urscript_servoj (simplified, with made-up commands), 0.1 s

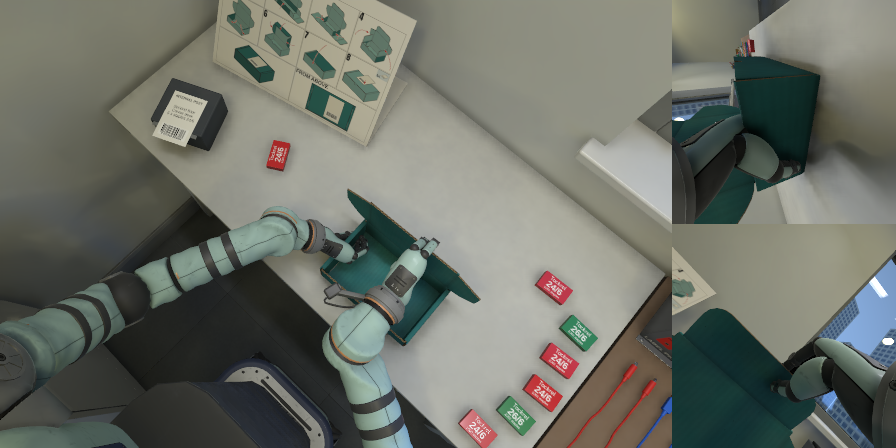R joints 39 15 -46 99 -14 -77 88, 574 -21 237, 73 1 -68, 68 1 73, 0, tips 12 34 104, 17 45 105, 5 45 105. L joints 25 15 -21 76 64 -47 -84, 556 103 23, 71 1 -71, -2 100 0, 5, tips 13 -28 105, 17 -45 104, 4 -46 105. Torso joints 310. Base. Camera 320 -52 1058, 22 19 -96, 68 -73 1
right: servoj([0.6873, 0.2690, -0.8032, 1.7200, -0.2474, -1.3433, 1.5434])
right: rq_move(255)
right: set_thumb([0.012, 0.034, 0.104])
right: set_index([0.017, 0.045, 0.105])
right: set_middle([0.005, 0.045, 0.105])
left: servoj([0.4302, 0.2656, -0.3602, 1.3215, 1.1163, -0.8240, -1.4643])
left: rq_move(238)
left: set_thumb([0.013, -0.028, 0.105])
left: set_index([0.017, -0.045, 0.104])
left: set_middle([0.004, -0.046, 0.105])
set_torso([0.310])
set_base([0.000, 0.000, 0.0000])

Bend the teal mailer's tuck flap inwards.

right: servoj([0.6380, 0.2946, -0.9166, 1.6519, -0.5989, -1.2603, 1.7881])
right: rq_move(254)
right: set_thumb([0.016, 0.059, 0.092])
right: set_index([0.017, 0.029, 0.097])
right: set_middle([0.004, 0.038, 0.100])
left: servoj([0.4224, 0.2673, -0.3643, 1.3022, 1.1431, -0.7786, -1.5424])
left: rq_move(255)
left: set_thumb([0.014, -0.039, 0.101])
left: set_index([0.017, -0.041, 0.103])
left: set_middle([0.004, -0.043, 0.104])
set_base([0.000, 0.000, 0.0002])
